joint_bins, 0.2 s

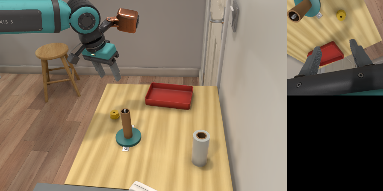R joints -14 10 91 3 65 -32, 784 195 203, 22 11 -97, -71 70 -8, 59. Camera 768 -575 669, 13 79 -59, 98 -20 -6

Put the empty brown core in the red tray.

134 121 131 129 117 146 136
